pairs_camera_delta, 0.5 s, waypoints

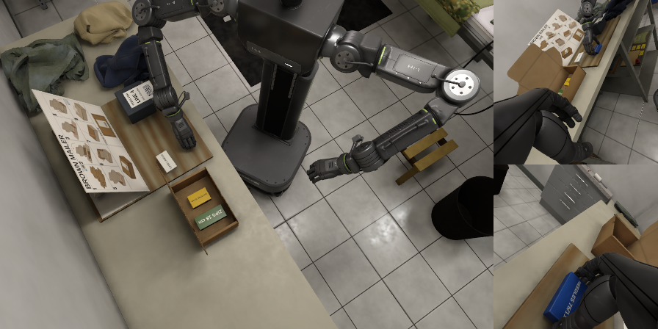R -228 -105 1465, -3 35 94, 55 79 -28, 63, tips 13 0 105, 17 78 107, 3 73 105, -10 74 102, -23 74 91. L 240 26 1230, -4 35 94, 100 1 4, 30, tips 13 -18 104, 18 -61 106, 3 -61 105, -10 -61 102, -23 -63 92. Base. Camera 2189, 3 -35 -94

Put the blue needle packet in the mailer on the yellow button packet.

R: position x=+1 y=-4 z=-12 grip=-15 thumb thumb_x=-1 thumb_y=+9 thumb_z=+1 index index_x=+0 index_y=+0 index_z=+0 middle middle_x=+1 middle_y=-9 middle_z=-1 ring ring_x=+0 ring_y=+0 ring_z=+0 | L: position x=+0 y=+0 z=+0 grip=-1 thumb thumb_x=+0 thumb_y=+0 thumb_z=+0 index index_x=+0 index_y=+1 index_z=+0 middle middle_x=+0 middle_y=+0 middle_z=+0 ring ring_x=+0 ring_y=+0 ring_z=+0 little little_x=+0 little_y=+0 little_z=+0 | base forward=+0 left=+0 turn_left=+0.0
